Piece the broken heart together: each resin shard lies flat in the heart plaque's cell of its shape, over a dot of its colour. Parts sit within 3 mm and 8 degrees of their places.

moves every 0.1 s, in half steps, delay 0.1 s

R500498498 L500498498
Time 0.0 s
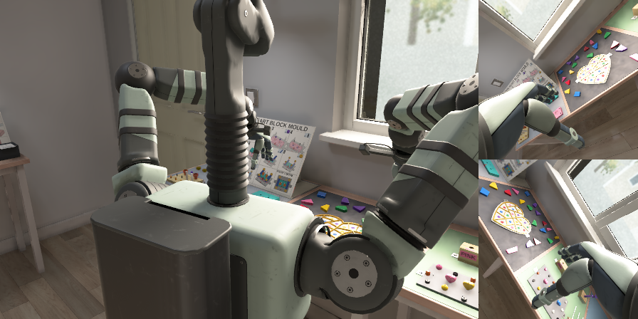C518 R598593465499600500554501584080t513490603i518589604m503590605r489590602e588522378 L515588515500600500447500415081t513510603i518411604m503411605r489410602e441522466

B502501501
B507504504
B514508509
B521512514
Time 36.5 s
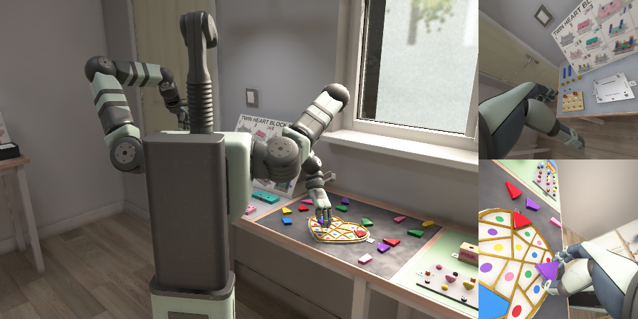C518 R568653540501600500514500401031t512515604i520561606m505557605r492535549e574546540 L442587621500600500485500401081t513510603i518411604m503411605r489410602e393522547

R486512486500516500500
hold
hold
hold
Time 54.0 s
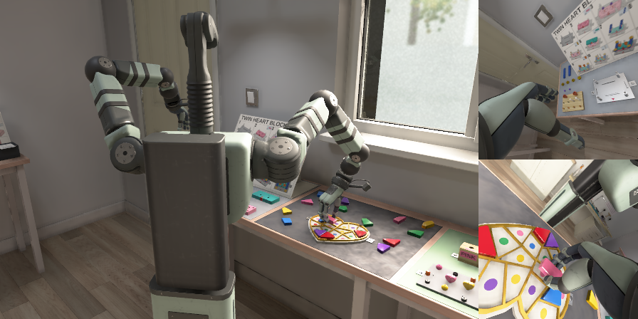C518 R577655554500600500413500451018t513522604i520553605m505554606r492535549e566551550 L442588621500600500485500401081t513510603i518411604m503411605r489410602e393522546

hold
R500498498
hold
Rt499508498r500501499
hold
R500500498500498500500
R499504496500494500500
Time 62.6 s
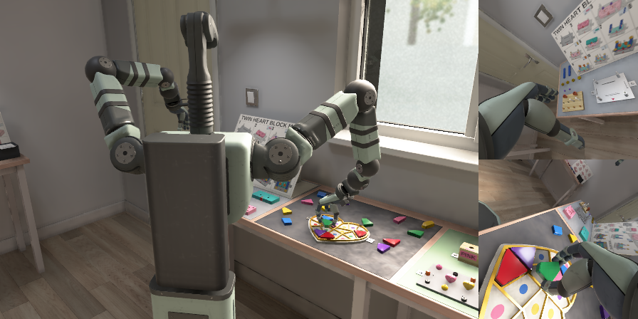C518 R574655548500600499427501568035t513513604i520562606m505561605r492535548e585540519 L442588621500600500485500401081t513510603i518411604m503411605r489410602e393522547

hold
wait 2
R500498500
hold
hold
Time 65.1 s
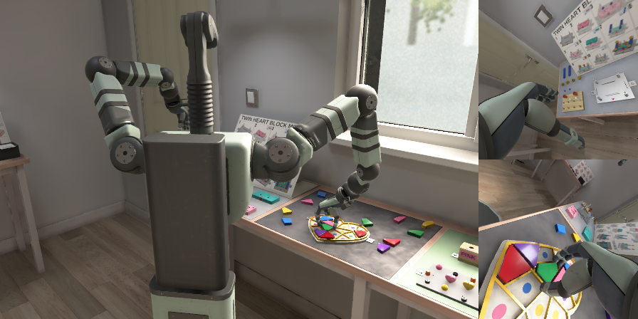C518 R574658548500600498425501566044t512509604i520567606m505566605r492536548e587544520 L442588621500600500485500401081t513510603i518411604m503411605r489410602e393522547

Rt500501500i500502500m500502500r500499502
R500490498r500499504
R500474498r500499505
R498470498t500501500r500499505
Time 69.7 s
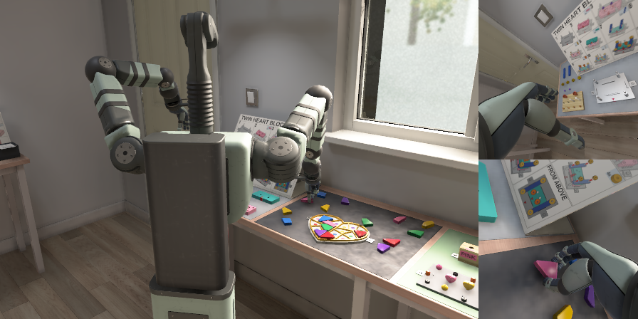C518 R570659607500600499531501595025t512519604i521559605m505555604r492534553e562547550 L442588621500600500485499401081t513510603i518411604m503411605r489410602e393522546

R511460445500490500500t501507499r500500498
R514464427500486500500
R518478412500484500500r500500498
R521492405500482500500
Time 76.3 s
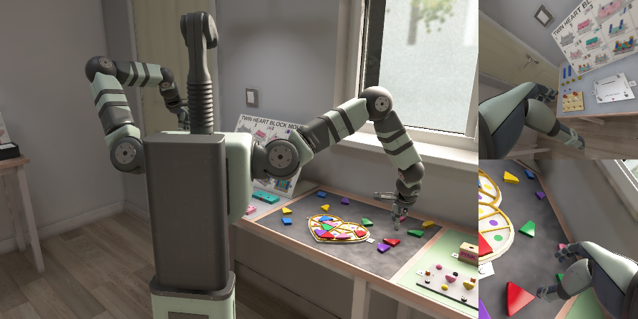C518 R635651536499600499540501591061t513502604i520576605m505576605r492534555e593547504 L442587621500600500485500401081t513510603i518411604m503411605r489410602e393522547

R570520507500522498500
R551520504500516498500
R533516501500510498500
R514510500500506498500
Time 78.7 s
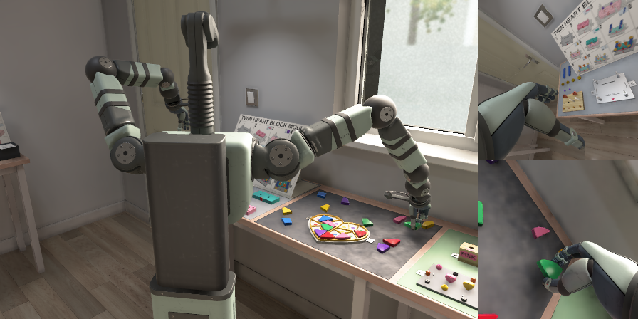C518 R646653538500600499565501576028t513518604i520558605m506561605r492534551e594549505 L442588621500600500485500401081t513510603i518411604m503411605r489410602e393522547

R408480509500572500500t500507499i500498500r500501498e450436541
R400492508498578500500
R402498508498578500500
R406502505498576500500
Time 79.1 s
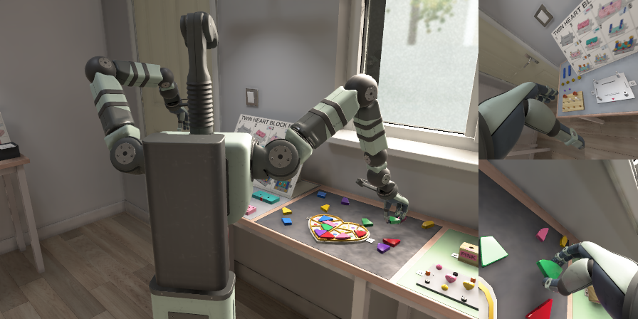C518 R624649541500600499597500525028t513518604i520558605m506561605r492535549e581535518 L442587621500600500485500401081t513510603i518411604m503411605r489410602e393522547

R412508506500572500500r499501499e461512585
R422516505500566498500e465524581
R438520502500554498500
R454520502500540500500
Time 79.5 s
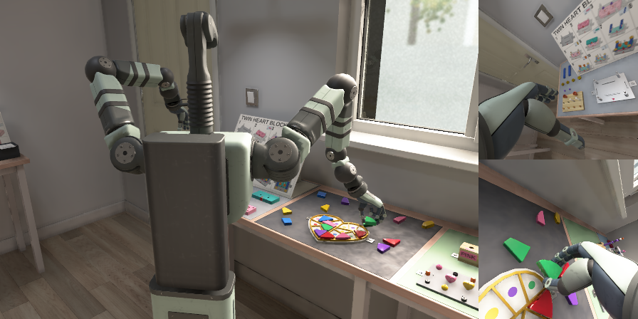C518 R608652542500600499599499483028t513518604i520558605m506561605r491536548e575537531 L442588621500600500485500401081t513510603i518411604m503411605r489410602e393522547

R472514501500524500500
hold
hold
hold
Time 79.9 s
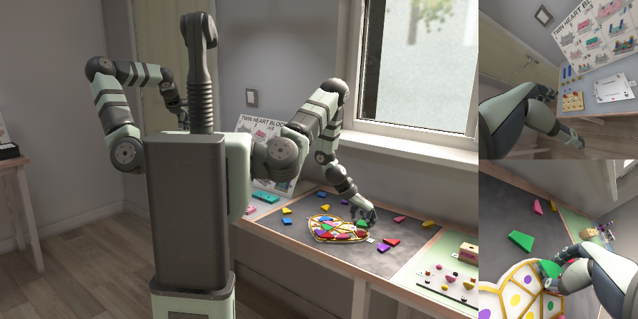C518 R603655543501600499595499469028t513518604i520558605m506561605r491536548e571541539 L442588621500600500485500401081t513510603i518411604m503411605r489410602e393522546

hold
R500498500
hold
R500498500
hold
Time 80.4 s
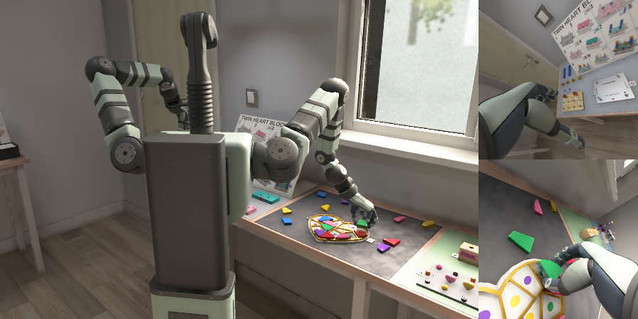C518 R604655543500600499595499469028t513518604i520558605m506561605r491536548e572541539 L442588621500600500485500401081t513510603i518411604m503411605r489410602e393522547

hold
Rt501507499
R499502496504498499500
R499508496506498499500
R499510496
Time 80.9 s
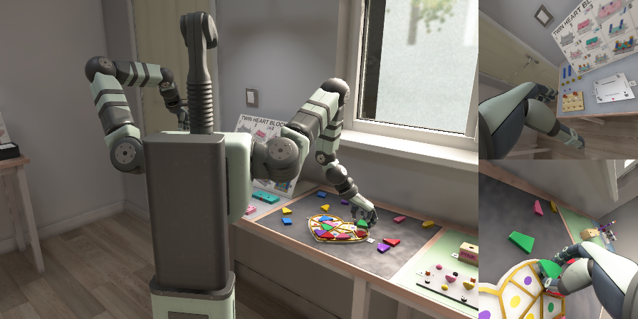C518 R604655543501600501595500470028t513519604i520558606m506561605r491536548e572541538 L442588621500600500485500401081t513510603i518411604m503411605r489410602e393522547

R498512498
R498510498
R498508498
hold
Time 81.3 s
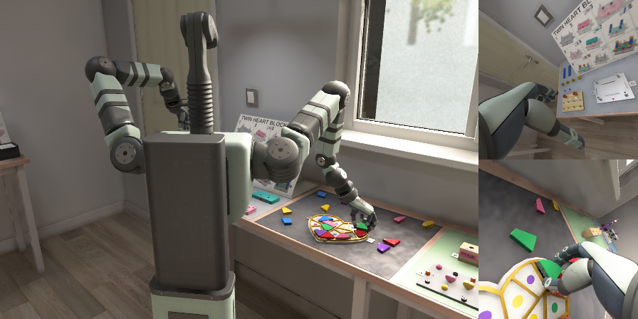C518 R604658543501600502595500470028t513519604i520558606m506561605r491536548e573544540 L442588621500600500485500401081t513510603i518411604m503411605r489410602e393522547

R500500498
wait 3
Rt500505499m500497499
Rt500502500i500499500m500499500
Rt500499500i500501500m500501500
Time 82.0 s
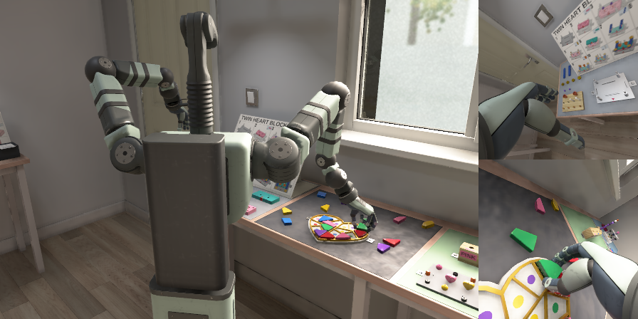C518 R604658543501600502595500470028t513518604i520558606m506561605r491536548e573544540 L442588621500600500485500401081t513510603i518411604m503411605r489410602e393522547

hold
Rt500499500i500502500m500502500
hold
Rt500497500i500504500m500504500
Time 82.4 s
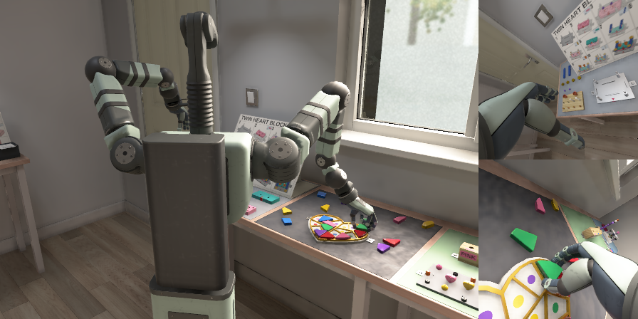C518 R604658543501600502595500470031t513516605i520560606m506562605r491536548e573544540 L442588621500600500485500401081t513510603i518411604m503411605r489410602e393522547

Rt500497500m500505500
Rm500506501
Rt500499500i500503500m500501500r500499503
R500496498r500498505
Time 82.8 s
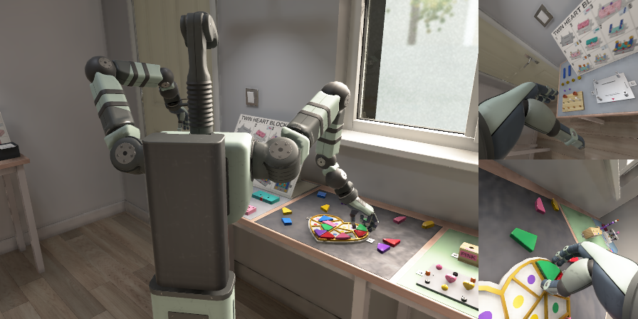C518 R604658543501600502595500470038t513514605i520563606m506567605r491536548e573544540 L442588621500600500485500401081t513510603i518411604m503411605r489410602e393522547

R500482498m500498500r501498505
R498470498r501499504
R498476498r500500503
Rt499500500
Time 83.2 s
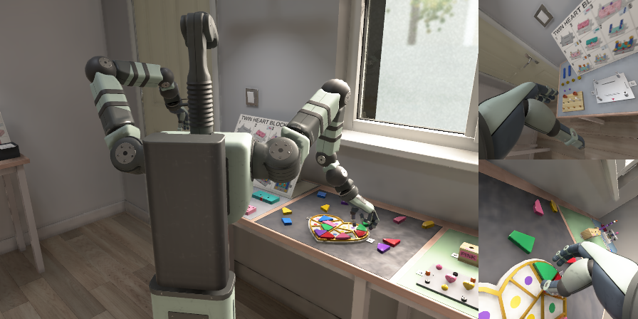C518 R604655543501600502595500470039t513514605i520565606m506565605r492534553e572541538 L442588621500600500485500401081t513510603i518411604m503411605r489410602e393522547

R500498498
hold
R502496500500498500500t500499500i500501500m500501500
R512482500500494500500t500495500i500505500m500505500
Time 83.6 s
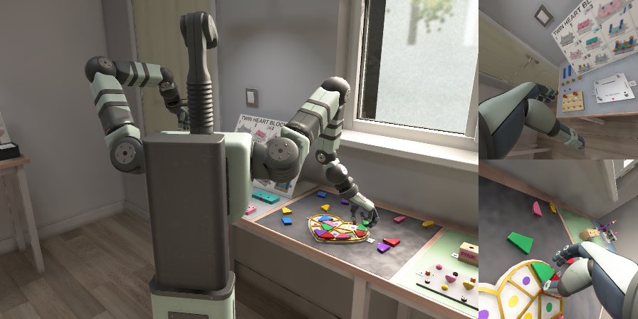C518 R604654543501600501595500470039t512514605i520565606m506565605r491534555e572540537 L442588621500600500485500401081t513510603i518411604m503411605r489410602e393522547

R527472502500488500500t500492500i500508500m500508500
R550478506500478500500t500489500i500511500m500511500
R569492511500470500500t500488500i500511500m500511500
R583498515500464500500t500488500i500511500m500512500
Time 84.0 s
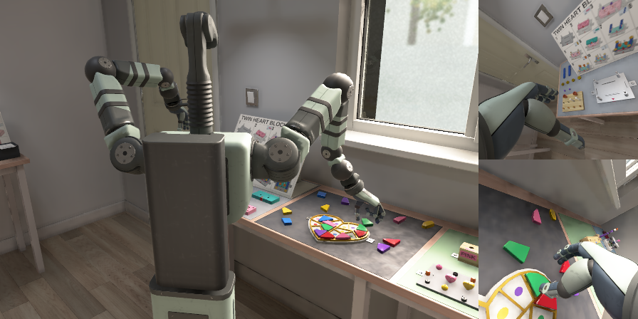C518 R612650544500600501598500482056t512505605i520574606m506574606r491534555e576537530 L441588621500600500485500401081t513510603i518411604m503411605r489410602e393522546

R592500515500460500500t500489500i500509500m500511500
R594498515500460500500
R592496515500458498500i500504499
R592496515500458498500
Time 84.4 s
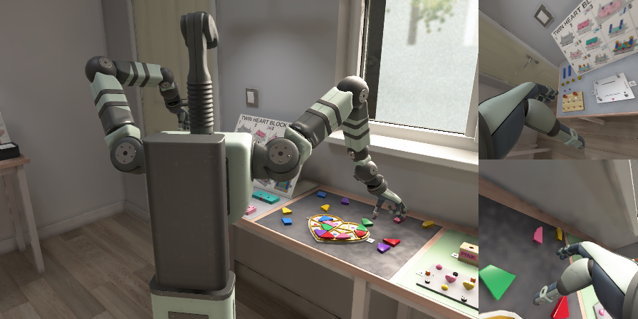C518 R629650547499600501600500506080t512493604i520585606m506586606r491534555e582539523 L442588621500600500485500401081t513510603i518411604m503411605r489410602e393522547

R594498515500458498500t500499500
R592508515500458498500
R590516516500460498500
R582520515500464498500
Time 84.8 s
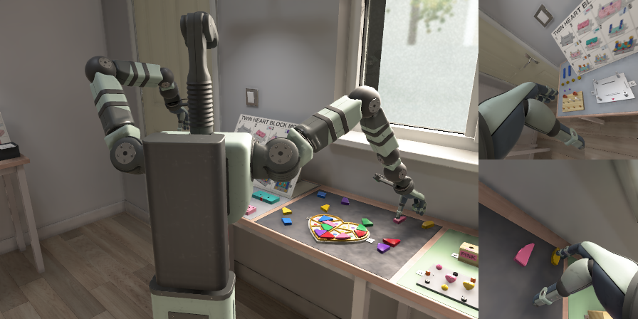C518 R652652551500600500592500540080t512492604i520584606m506587606r491534555e591550517 L442588621500600500485500401081t513510603i518411604m503411605r489410602e393522547

R569518513500470498500
R550516508500478498500
R531514505500484500500
R514508502
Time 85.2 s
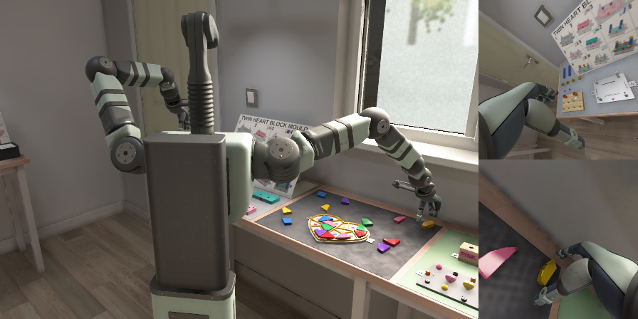C518 R665656554500600499583501556080t512492604i520584606m506587606r491534555e596561516 L442587621500600500485500401081t513510603i518411604m503411605r489410602e393522547

R502502500502498498500
hold
hold
R498496498
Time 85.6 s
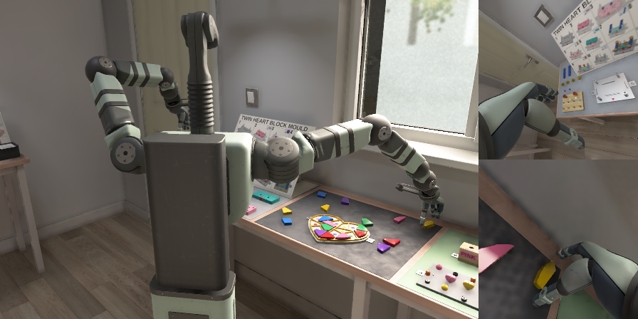C518 R667657554501600499581500559080t512492604i520584606m506587606r491534555e597564515 L442588621500600500485500401081t513510603i518411604m503411605r489410602e393522547

hold
hold
R495496497
hold
hold
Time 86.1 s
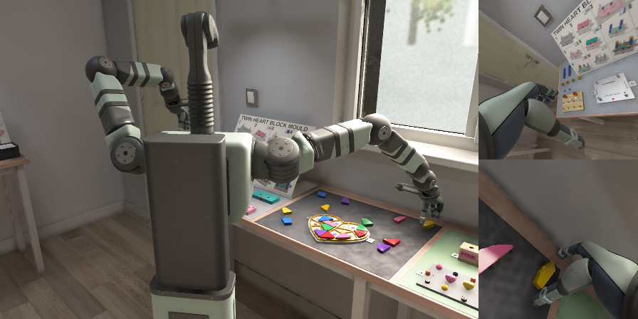C518 R666657554501600499581500559080t512492604i520584606m506587606r491534555e596564515 L442588621500600500485500401081t513510603i518411604m503411605r489410602e393522547

hold
R498508498t500505501i500500499m500498500
R498518498t500508501i500496500m500494500
R498522498t500511500i500493499m500491499
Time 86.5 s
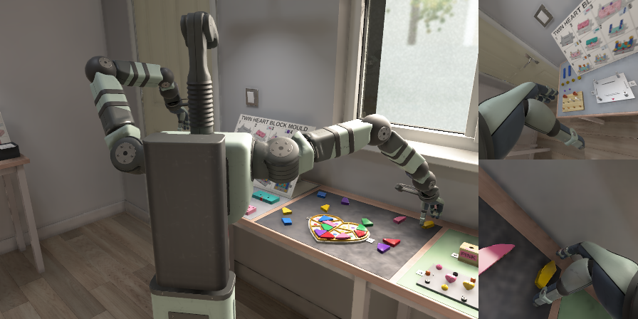C518 R666659554501600499581500559077t512494605i520583606m506586606r491534555e597565515 L442588621500600500485500401081t513510603i518411604m503411605r489410602e393522547

R498516498t500510500i500494499m500489500
Rt500509499i500497498m500489500
R498500498t500509500i500496499m500489500
Rt500505500i500494500m500489500
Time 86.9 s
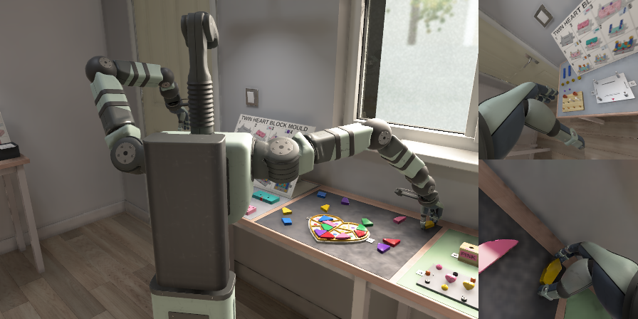C518 R666662554501600499581500559053t512507604i520575606m506572605r491534555e597568516 L442588621500600500485500401081t513510603i518411604m503411605r489410602e393522547

Rt501500500i500490500m500495500
Rt500503500i500501500m500500499
R498494498t500510499i500501499m500499499r500500498
R498480498i499502500
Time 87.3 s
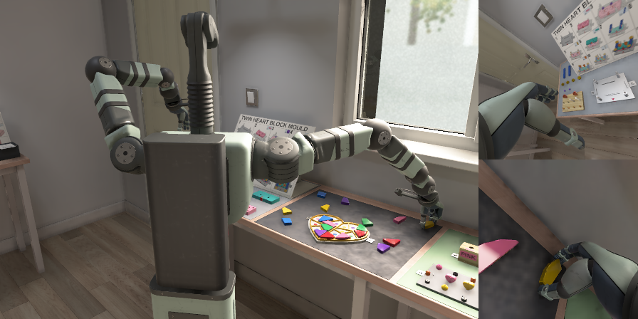C518 R666662554501600499581500559051t513507604i520573606m506570605r491534555e597568516 L442588621500600500485500401081t513510603i518411604m503411605r489410602e393522547

R494464499i499498500m500497500r500500497
R480456501500506500500i499496501m500494500
R464456504500514500500i500495500r500500498
R440460508500524500500m500494499r500500498
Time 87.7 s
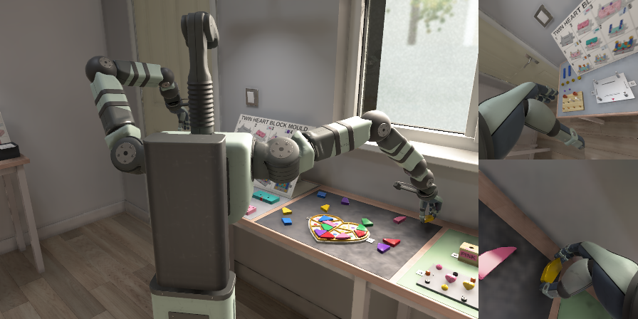C518 R663654555500600500583500555049t512509604i520573606m505570606r491534552e595558516 L442587621500600500485500401081t513510603i518411604m503411605r489410602e393522547

R421466511500534502500
R405476514498542500500i499498500r500500498
R395490515498544500500
R389498516500546500500e459468545
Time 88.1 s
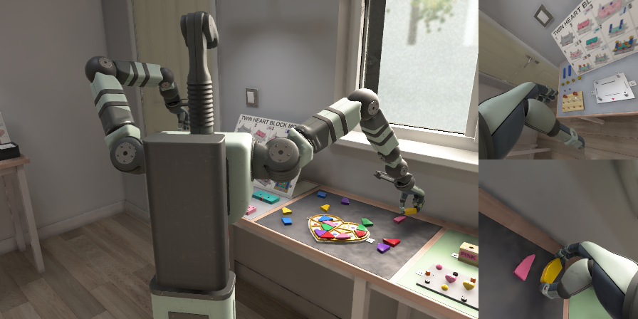C518 R644649558500600499595500530049t512509604i520572606m505570605r491534550e586544523 L442588621500600500485500401081t513510603i518411604m503411605r489410602e393522547

R389500516500546500500r500501499
R391498516498546500500
R391498516498548500500
R391498516500548500500
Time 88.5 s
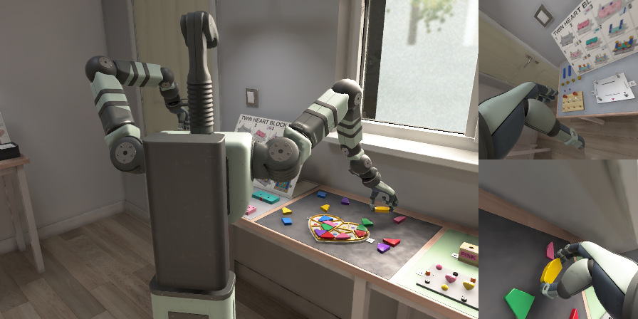C518 R620649562500600499600500496049t512509604i520573606m505570605r491535549e576541534 L442588621500600500485500401081t513510603i518411604m503411605r489410602e393522547

R391498516500548500500
R391502516500548500500
R393506518500546500500
R405512516500542500500
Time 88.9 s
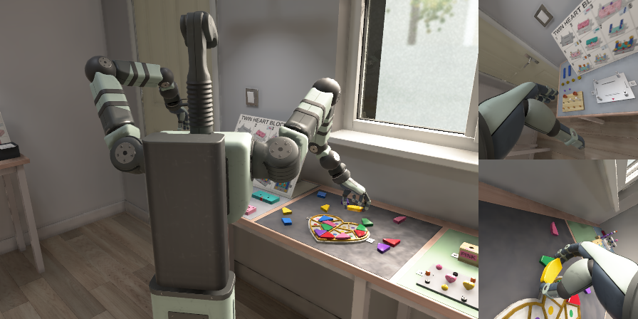C518 R597650565501600499593499463049t512509604i520573606m505570605r491535549e564542546 L442588621500600500485500401081t513510603i518411604m503411605r489410602e393522547

R419518513500536502500
R440522508500526502500
R463518506500516500500
R482510501500508500500
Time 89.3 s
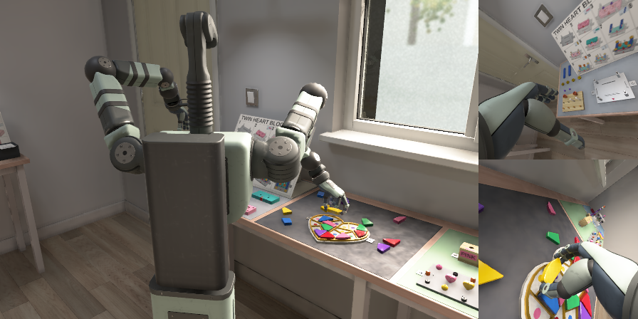C518 R584654567500600499584499446049t512509604i520573606m505570605r491535549e558546552 L441588621500600500485500401081t513510603i518411604m503411605r489410602e393522547

R494504499
R500500498
hold
hold
hold
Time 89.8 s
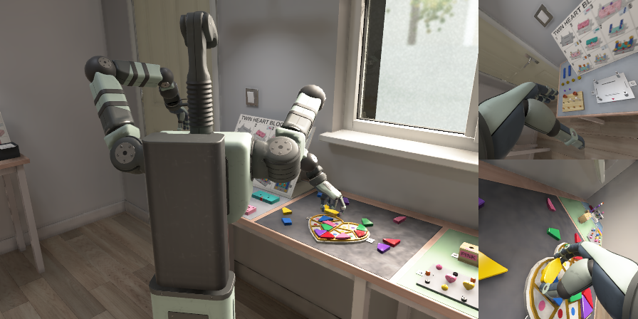C518 R583655568500600499583499444049t512509604i520573606m505570605r491535549e557547553 L441588621500600500485500401081t513510603i518411604m503411605r489410602e393522546

hold
R502500500
hold
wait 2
R499504496
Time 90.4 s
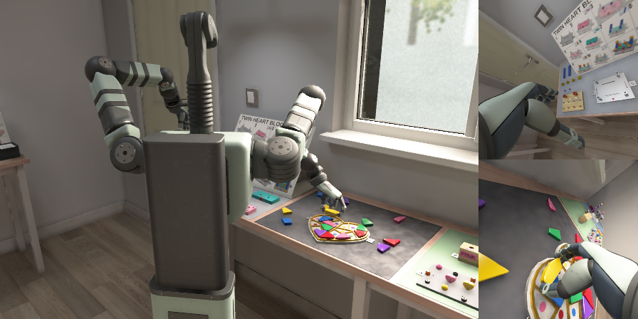C518 R583655568500600499583499444049t512509604i520573606m505570605r491535549e557548553 L442588621500600500485500401081t513510603i518411604m503411605r489410602e393522547

R497508494502498500500
R497510496
R500512498
R500510498
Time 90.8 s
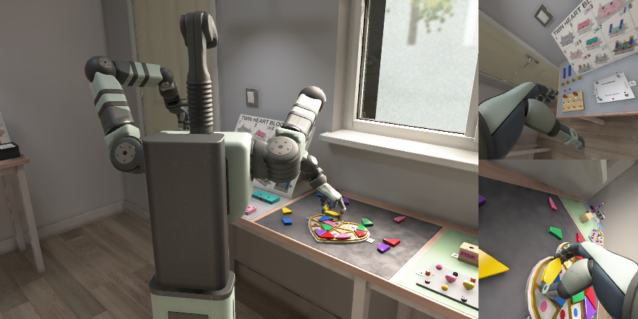C518 R583657568500600500583500445049t512509604i520573606m505570605r491535549e558549554 L441588621500600500485500401081t513510603i518411604m503411605r489410602e393522547

R500506498
hold
R500500498
hold
hold
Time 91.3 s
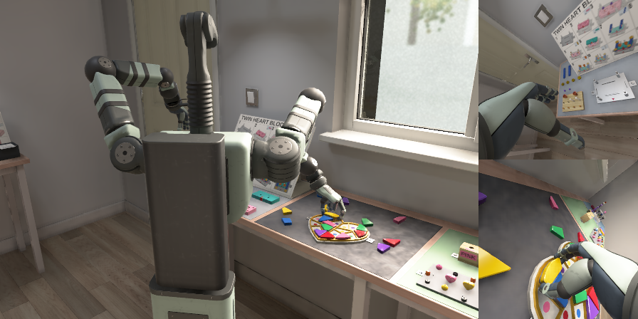C518 R583658568500600500583500445049t512509604i520573606m505570605r491535549e558550554 L441588621500600500485500401081t513510603i518411604m503411605r489410602e393522547

hold
hold
R498502498
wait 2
Rt500506500m501497500r500501499
R500500498500500500500t500502500i500499500m500499500r500500499
Rt500499500i500501500m500501500r500499500
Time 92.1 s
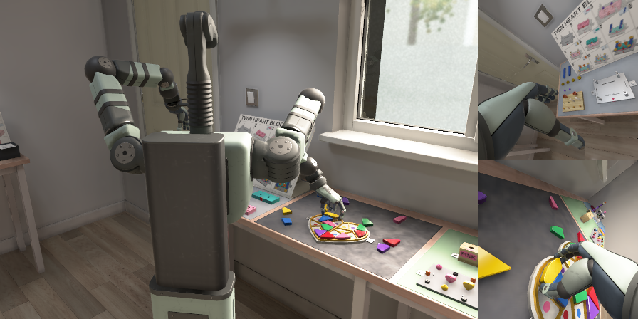C518 R583658568501600500583499445050t512509604i520573606m505570605r491535548e557550554 L441588621500600500485500401081t513510603i518411604m503411605r489410602e393522547

Rr500499501
Rt500499500i500502500m500501500r500500501
Rt500499500m500502500
Rt500497500i500504500m500504500
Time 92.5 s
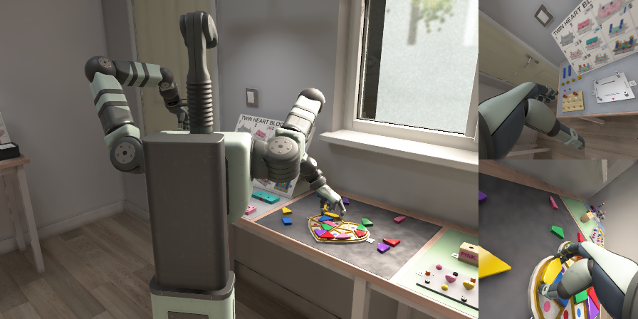C518 R583658568501600499583499445053t512507604i520574606m505571605r491535549e557550554 L441588621500600500485500401081t513510603i518411604m503411605r489410602e393522547

Rt500496500m500505500
R500500498t500497500m500505500
Ri499500500m500502500
R498496498i500498500m500500501
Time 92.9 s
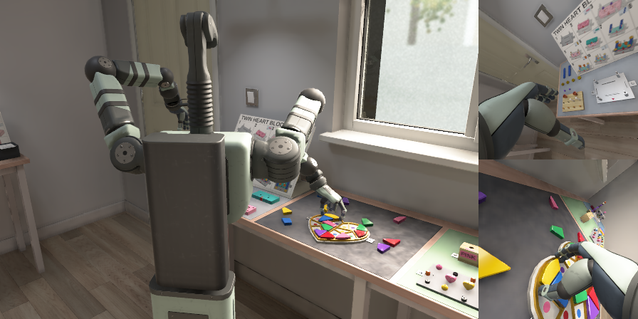C518 R583658568501600500583499445058t512505604i520577606m505576605r491535549e557550554 L442588621500600500485500401081t513510603i518411604m503411605r489410602e393522547

R498482498t501497500m500499500
R500470498i500498500r500500501
R500476498t500499500r500499503
Rr500499504
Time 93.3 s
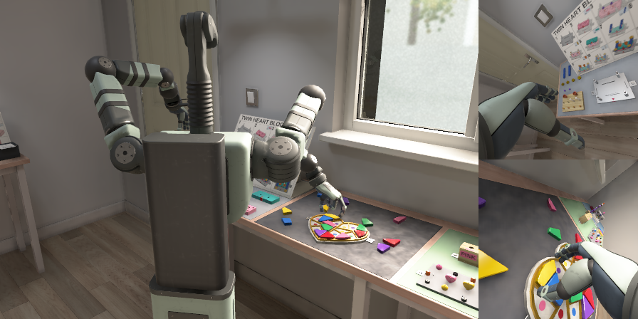C518 R583654568501600500583499445059t513503604i520575606m505575605r491535550e557547553 L441588621500600500485500401081t513510603i518411604m503411605r489410602e393522547

Rr500499504
Rr500500503
R502496500t500503500m500498500r500500503
R508482509500496500500m500499500
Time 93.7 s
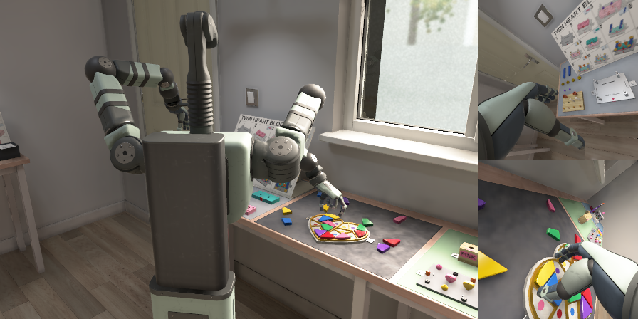C518 R583654568501600500583499445059t512503604i520575606m505575605r491534555e557547553 L442588621500600500485500401081t513510603i518411604m503411605r489410602e393522547

R516470524500492500500t500508500i500497500m500497500r500500499
R528476544500486500500t500501500i500498499m500499500r501500500
R537490563500482500500i500498500
R545498576500480500500r500500501
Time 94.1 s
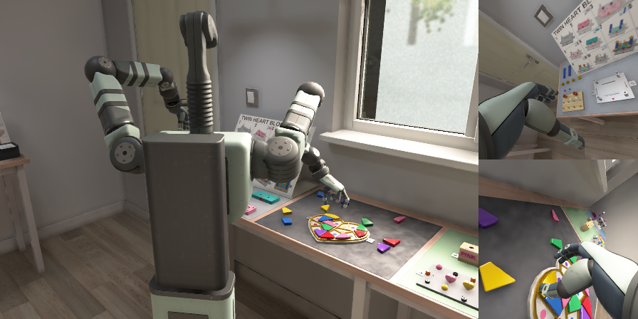C518 R587650575500600499587499451052t513508604i520573605m505573605r492534555e556545552 L441587621500600500485500401081t513510603i518411604m503411605r489410602e393522547

R550500583500478500500
R553508587502476500500
R550518585502476500500
R545522576500478500500
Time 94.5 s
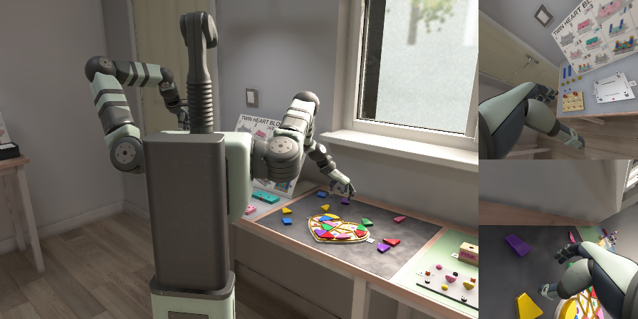C518 R599652595500600499595500468054t512506604i520573606m505573605r491534556e553556559 L442588621500600500485500401081t513510603i518411604m503411605r489410602e393522546

R539522565500480500500
R528520546502486500500
R517518530502490500500
R508510513
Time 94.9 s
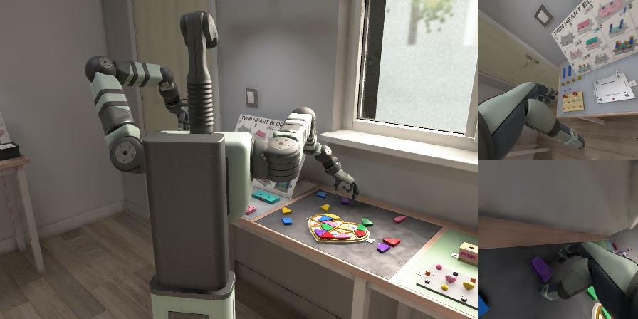C518 R606657606500600499598500478054t512506604i520573606m505573605r491534556e552568562 L442588621500600500485500401081t513510603i518411604m503411605r489410602e393522546

hold
hold
hold
R500498498
R500500498t500503500i500499500m500498500
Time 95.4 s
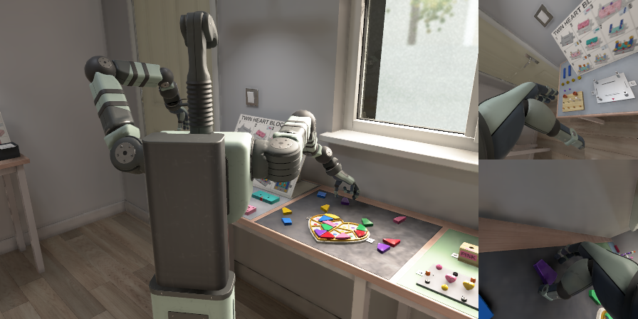C518 R606658607500600499598500479054t512506604i520573606m505573605r491534556e552569562 L441588621500600500485500401081t513510603i518411604m503411605r489410602e393522546

R500510498t500506500i500495500m500495500
R499518496t500510500i500492500m500492500
R499520496t500511500i500490500m500490500
R500516498t500511500i500489500m500489500
